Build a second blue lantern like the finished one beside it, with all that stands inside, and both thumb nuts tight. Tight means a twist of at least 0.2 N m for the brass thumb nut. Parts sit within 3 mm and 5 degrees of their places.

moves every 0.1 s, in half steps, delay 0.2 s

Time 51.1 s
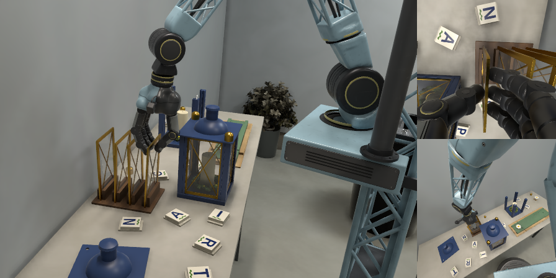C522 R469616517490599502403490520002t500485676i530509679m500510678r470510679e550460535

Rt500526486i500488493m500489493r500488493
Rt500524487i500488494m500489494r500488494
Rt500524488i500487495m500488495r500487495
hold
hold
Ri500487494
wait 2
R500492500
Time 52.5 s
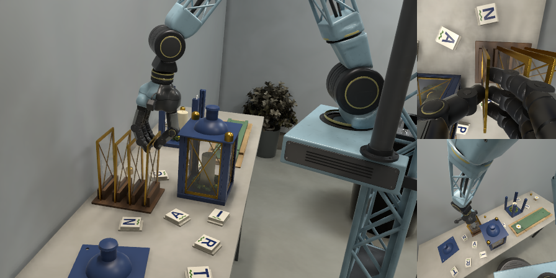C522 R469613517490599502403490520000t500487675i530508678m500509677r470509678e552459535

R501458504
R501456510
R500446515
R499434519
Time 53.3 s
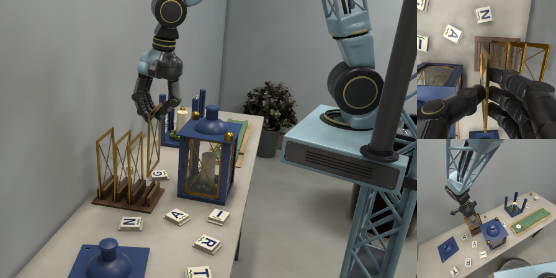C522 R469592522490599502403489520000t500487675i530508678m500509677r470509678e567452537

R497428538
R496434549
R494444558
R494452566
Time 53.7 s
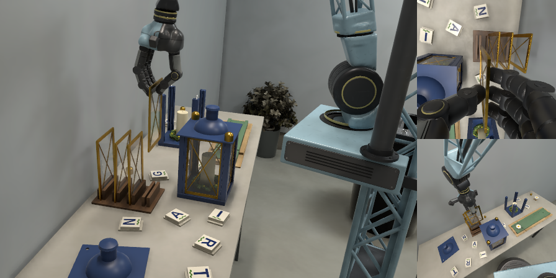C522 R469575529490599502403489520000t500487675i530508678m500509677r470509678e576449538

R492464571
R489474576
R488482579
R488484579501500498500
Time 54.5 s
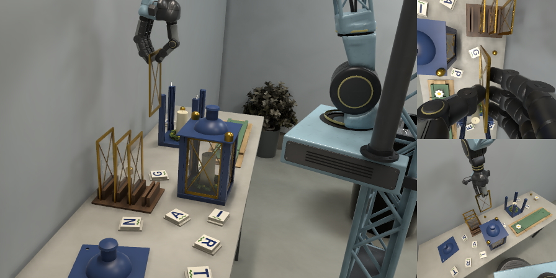C522 R464561559491600502402491520000t500487675i530508678m500509677r470509678e577449544

R490486580
R490486580
R493486581
R494488581
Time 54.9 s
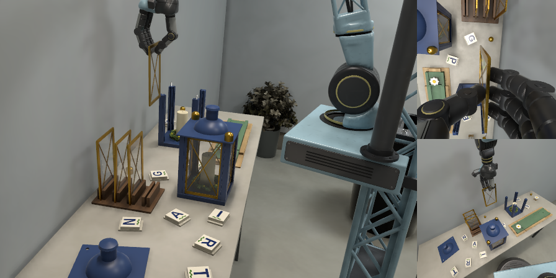C522 R462559577491600502402491520000t500488675i530508678m500509677r470509678e574451549

R499494584499500498500
R505496582
R512498582
R513498582
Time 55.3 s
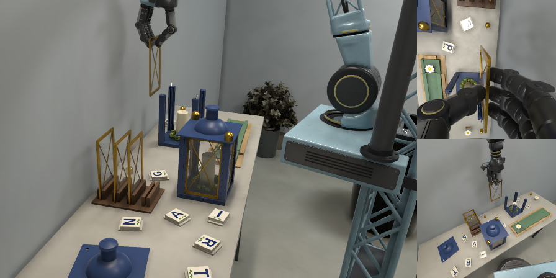C522 R460556594492600501402491520000t500488675i530508678m500509677r470509678e570453554

R515502581
R515502581r500486494
R517502578
R519502578
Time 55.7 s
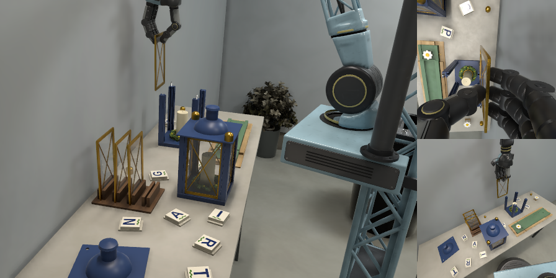C522 R463556612492600501402492520000t500488675i530508678m500509677r470509678e567455560

R519504578
R516502575
R513508559
R508514541502502501500
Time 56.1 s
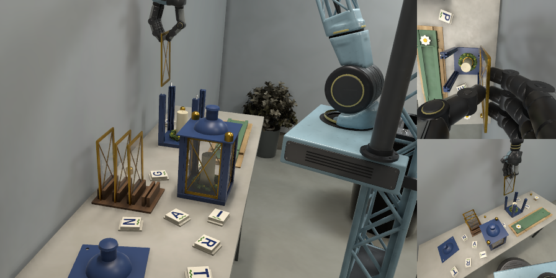C522 R466557629492600501402492520000t500488675i530508678m500509677r470509678e565457567

R504516520
R502512506
R502506499
hold
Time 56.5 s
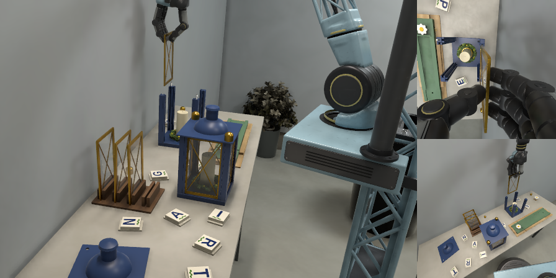C522 R468560639491600502402491520000t500488675i530508678m500509677r470509678e564459571

hold
hold
R498504501
R496506501499500502500
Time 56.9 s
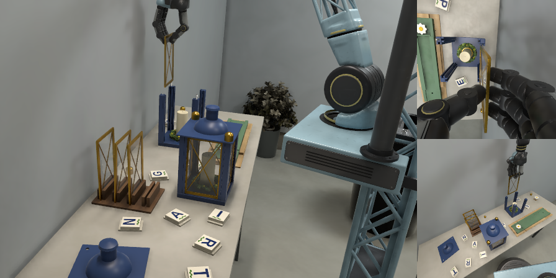C522 R468561639491600502402491520000t500488675i530508678m500509677r470509678e564459571

R496510501
R496510501499500502500
R498512499
R500512500
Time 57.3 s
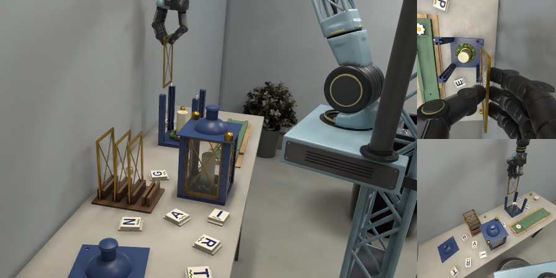C522 R468562639490600501403490520000t500488675i530508678m500509677r470509678e563460572

R500510500
R500508500
hold
hold
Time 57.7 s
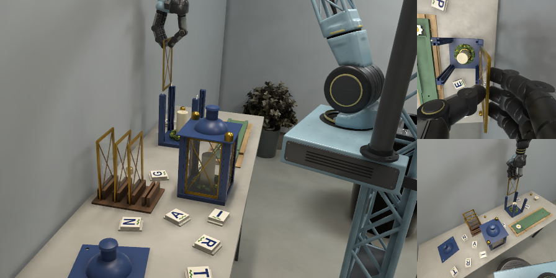C522 R467565639490599501403490520000t500488675i530508678m500509677r470509678e563460573

hold
R502502499
R502504499
R500506500
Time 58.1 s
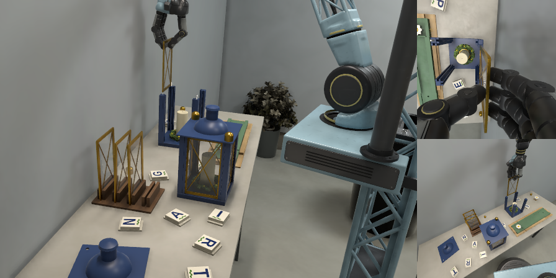C522 R467566639490599501403490520000t500488675i530508678m500509677r470509678e563460573

R500504500
R499504498
R499504498
R500506500
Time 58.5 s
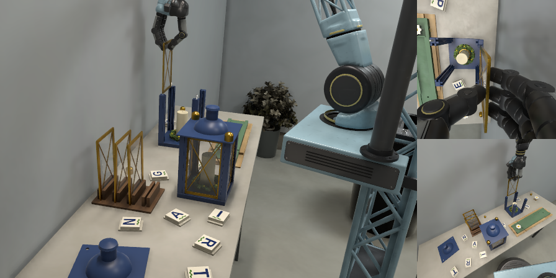C522 R467567639490599501403490520000t500488675i530508678m500509677r470509678e562460573

R501510502i500487494m500489496r500486493
R501512502
R500512500
R500512500
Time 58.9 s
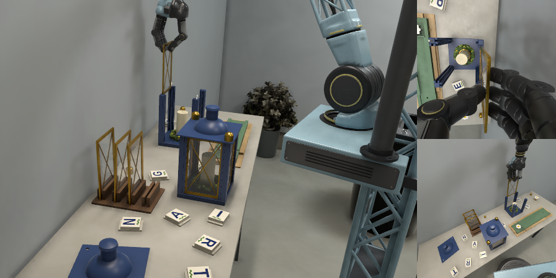C522 R467569639490599501403490520000t500488675i530508678m500509678r470509678e562461573

R500512500
hold
hold
hold
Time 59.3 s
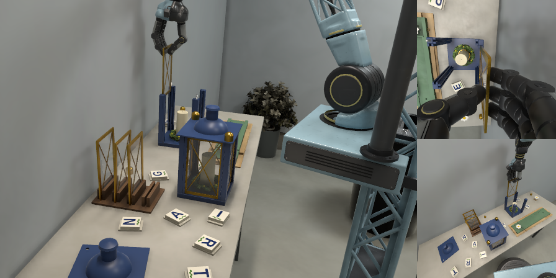C522 R467572639490599501403490520000t500488675i530508678m500509678r470509678e561461574

R502504499
R502514499
R500526500
R500534500
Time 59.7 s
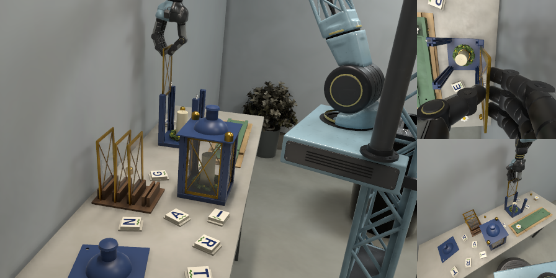C522 R467572639490599501403490520000t500488675i530508678m500509678r470509678e561461574

R500542500
R500544500
R502546499
R502546499
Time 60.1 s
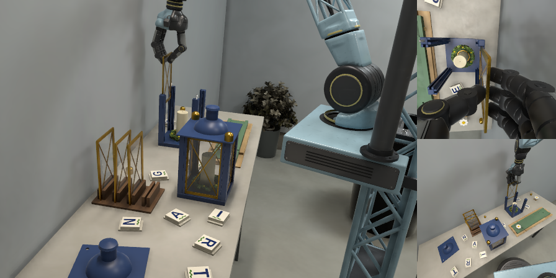C522 R467581639490599501403490520000t500488675i530508678m500509678r470509678e559463576

R502546499
R502546499
R500544500
R500540500
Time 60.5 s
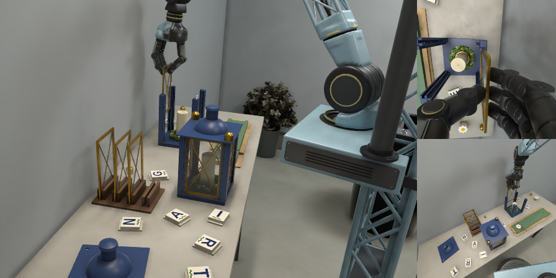C522 R467591639490599501403490520000t500488675i530508678m500509678r470509678e556465578

R502528499
R502518499
hold
R500502500
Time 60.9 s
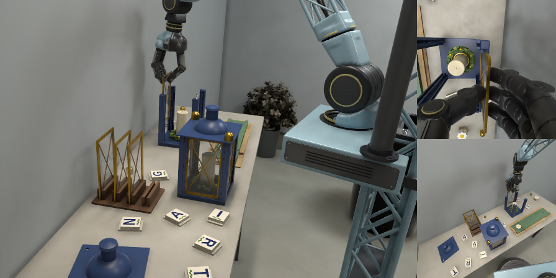C522 R467599639490599501403490520000t500488675i530508678m500509678r470509678e554467580

hold
hold
R500504500
R500510500
R502522499
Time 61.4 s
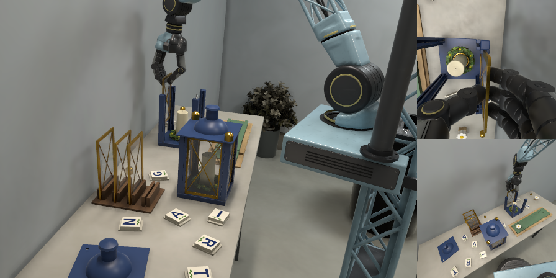C522 R467600639490599501403490520000t500488675i530508678m500509678r470509678e553468581

R502532499
R500538500
R500540500
R500532500
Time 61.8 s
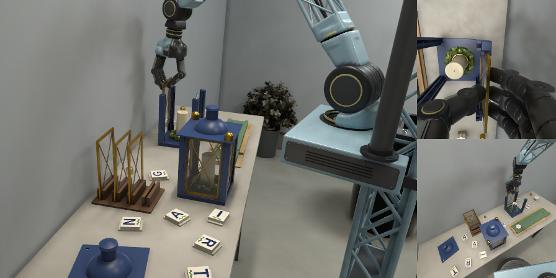C522 R467605639490599501403490520000t500488675i530508678m500509678r470509678e552469582

R500522500
R502516499
R502514499
R500510500
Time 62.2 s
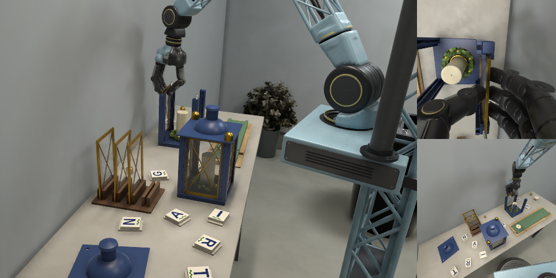C522 R467612639490599501403490520000t500488675i530508678m500509678r470509678e549472584

R500508500
hold
hold
hold
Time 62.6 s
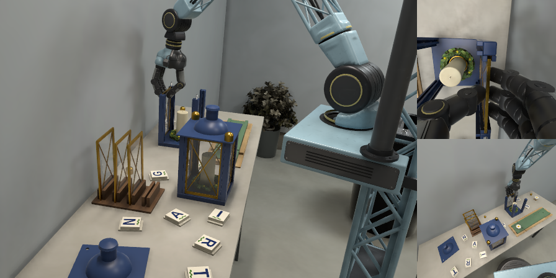C522 R467614639490599501403490520000t500488675i530508678m500509678r470509678e548473585

Rt500518491i500490495m500491496r500489495
Rt500506498i500497499m500497499r500496499
Rt500499500i500501500m500501500r500501500
hold
Ri500501500m500501500
R500500500t500500499r500501499
Rt500498499i500503499m500503499r500503499
Rt500493500i500508500m500508500r500508500
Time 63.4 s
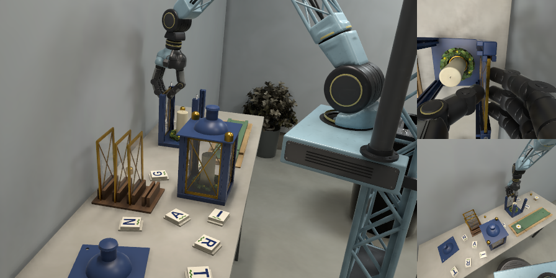C522 R467614639490599501403490520002t500485676i530510678m500511678r470511678e548473585

Rt500492500
Rt500494501
Rt500498500
Rt500501500
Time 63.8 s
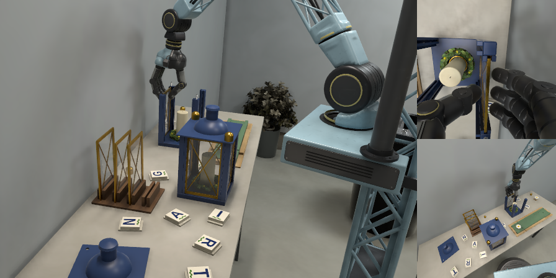C522 R467614639490599501403490520015t500479675i530517678m500517678r470517678e548473585

Rt500501500
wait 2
R502494499
R502486499
R502474499
R502466499
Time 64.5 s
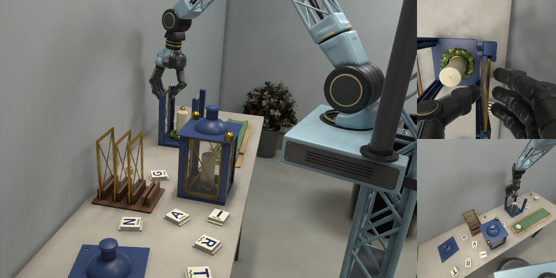C522 R467614639490599501403490520016t500479675i530518678m500518678r470519678e548473585

R503460495
R502454487
R500448471
R497448455
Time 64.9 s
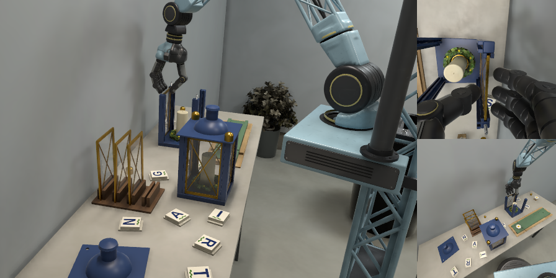C522 R468607638490599501403490520016t500479675i530518678m500519678r470519678e551470583

R495464435
R493486419
R491500413
R491502413
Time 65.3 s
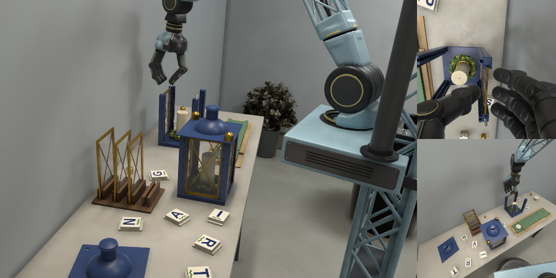C522 R468597629489599501403489520016t500479675i530518678m500519678r470519678e556464575

R491500413
R491500413
R491500413
R489498414500500500500
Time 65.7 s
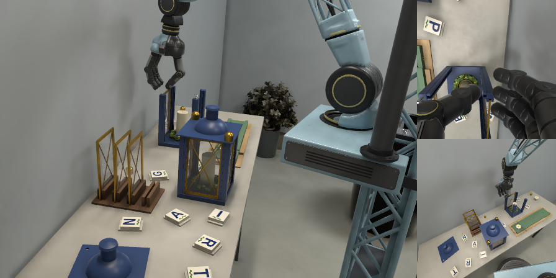C522 R466597610489599501403489520016t500479675i530518678m500519678r470519678e557461566

R489498412
R491500411i500499500m500499500r500499500
R491498413t500501500i500498500
R493498412t500504499i500497499m500497499r500498499
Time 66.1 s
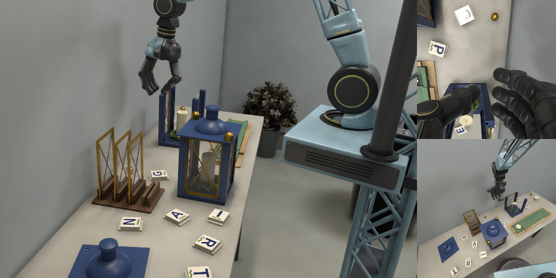C522 R464597591489599502403489520016t500479675i530518678m500519678r470519678e558458558

R493500412t500499500i500500499m500499500r500501500
R489502412t500500501i500501500r500500501
R489502412r500500501
R491500411m500501500
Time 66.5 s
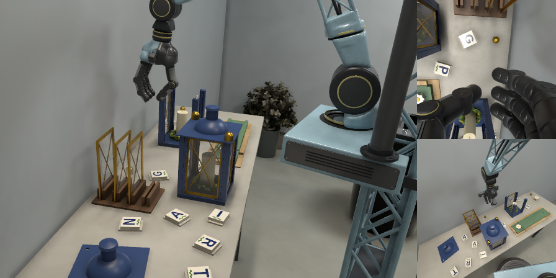C522 R462597572489599502403489520013t500481675i530516678m500517678r470517677e559457551

R491500413500500500500
R491500413t500501500
R491500413
R493498412
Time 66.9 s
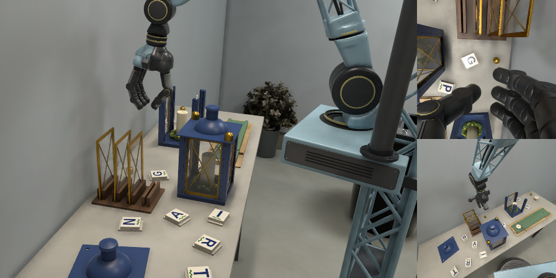C522 R460597553490599502403489520015t500480676i530518678m500518678r470518678e558456544

R493498412m500499500
R492500415
R490510422
R491518434
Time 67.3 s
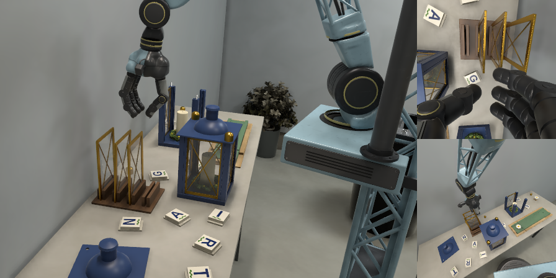C522 R459597534490599502403489520014t500480676i530518678m500518678r470517678e557456538

R495530460
R497536484500500500500
R499530498
R500520500
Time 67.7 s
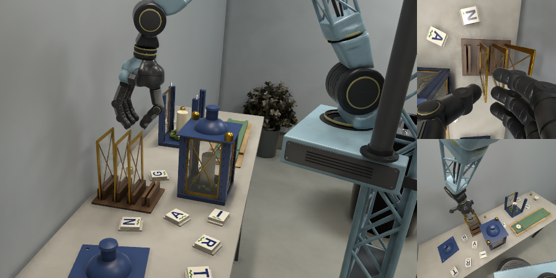C522 R457601520490599502403490520013t500480676i530518678m500517678r470517678e553458533

hold
hold
hold
R500506500
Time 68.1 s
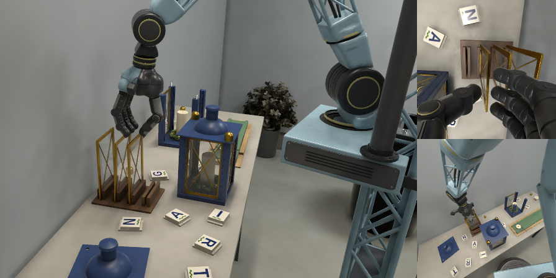C522 R457606520490599502403490521013t500480676i530518678m500517678r470517678e550460533

R498514501
R496520501
R498524501
R500524500
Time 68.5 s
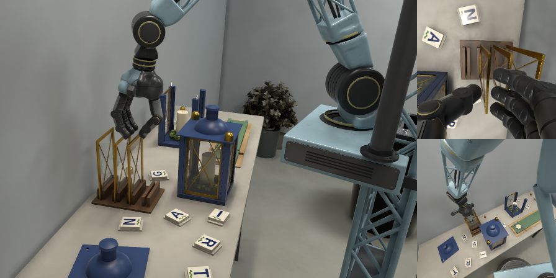C522 R457607520490599502403490521013t500480676i530518678m500517678r470517678e549461533

R502520499
R506514500
R510512499
R508512498
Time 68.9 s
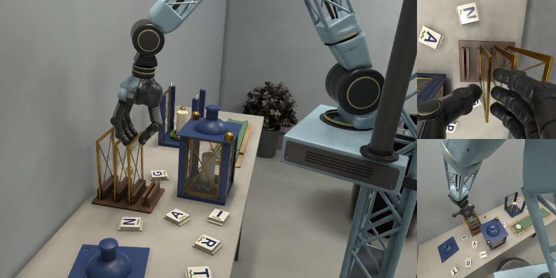C522 R457612520490599502403490521013t500480676i530518678m500517678r470517678e546462532

R506512498
R504512499
R502512501
hold
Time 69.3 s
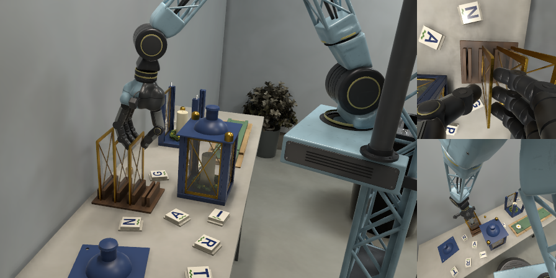C522 R458615519490599502403490521013t500480676i530518678m500517678r470517678e545463532

hold
hold
R498500501t500502500i500498500m500499500r500498500
R496502501t500505500i500495500m500495500r500494500
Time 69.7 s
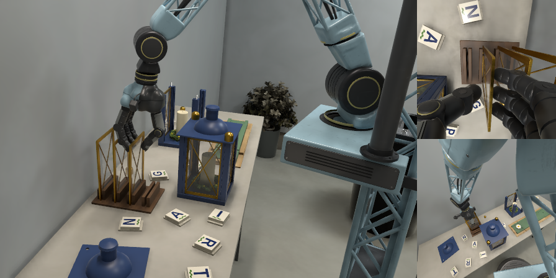C522 R458616519490599502403490520013t500480676i530518678m500517678r470517678e544463532

R496500501t500506500
Rt500506500i500495500m500495500r500494500
Rt500506500i500495500m500495500r500494500
Rt500506500i500495500m500495500r500494500
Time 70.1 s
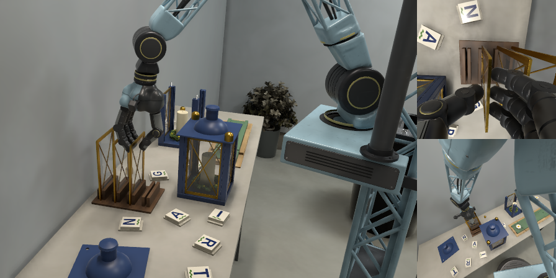C522 R458616520490599502403490521005t500485676i530514678m500513678r470513679e544464532

Rt500500499i500495500m500495500r500499499
Rt500510495i500496498m500496498r500494497
Rt500520489i500491495m500491495r500489494
Rt500528485i500488494m500488494r500485494
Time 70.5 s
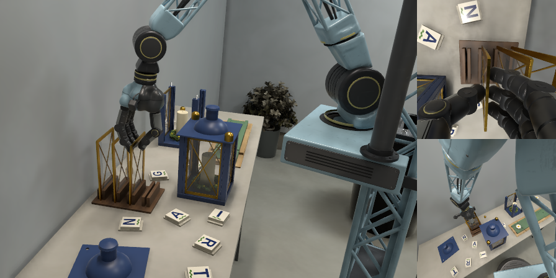C522 R458616520490599502403490520001t500486677i530510679m500510679r470511679e544464532

Rm500488494r500486494
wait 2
R500492500
R500484500
R500474500
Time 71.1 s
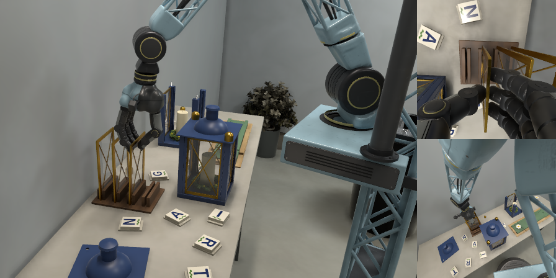C522 R458616520490599502403490520000t500488675i530509678m500510678r470509678e544464532

R502466499
R502462501
R501462502
R503460503
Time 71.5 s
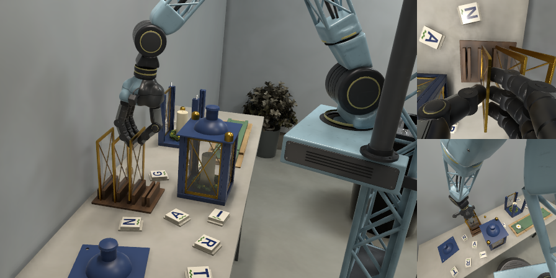C522 R458611519490599502403490520000t500488675i530509678m500510678r470509678e547462532

R504456507
R506444515
R508434521
R509426524
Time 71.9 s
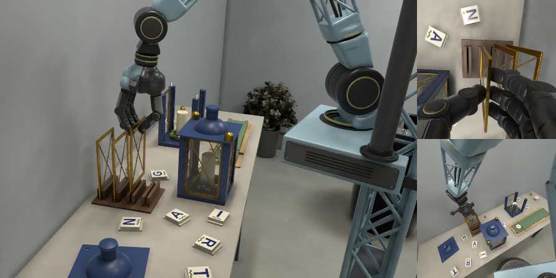C522 R458603520490599502403489520000t500488675i530510678m500510678r470509678e553459533

R511422524
R511422524
R510424528
R515428535
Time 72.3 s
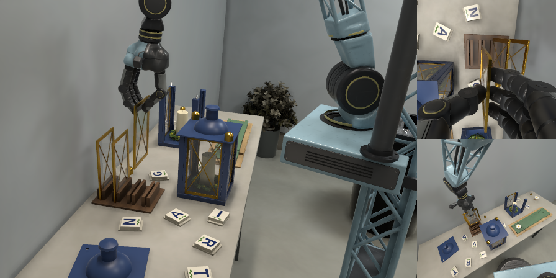C522 R460587525489599502403489520000t500488675i530510678m500510678r470509678e563454535

R519434544
R524444553
R528454559
R534466565
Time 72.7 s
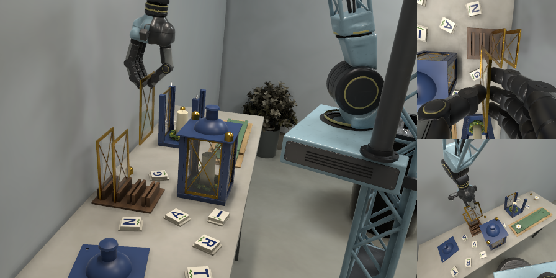C522 R463572532489599502403489520000t500488675i530510678m500510678r470509678e573450537

R537474568
R540480572
R538486572
R537486570
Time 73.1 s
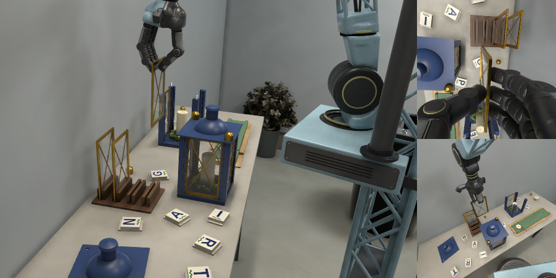C522 R470564546489599502403489520000t500488675i530510678m500510678r470509678e583448539

R537486570500500500500
R540486572t500524487i500487494m500487494
R540486572
R537486570
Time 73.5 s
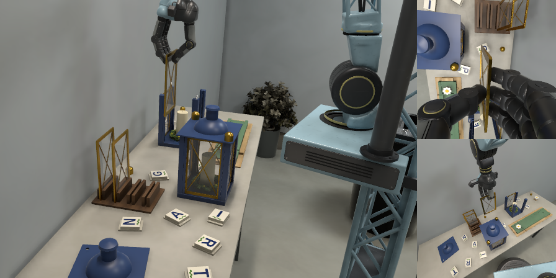C522 R478561562489599502403489520000t500489675i530510678m500510678r470509678e590447540

R537486570499500498500
R534488573
R530490575
R529492577
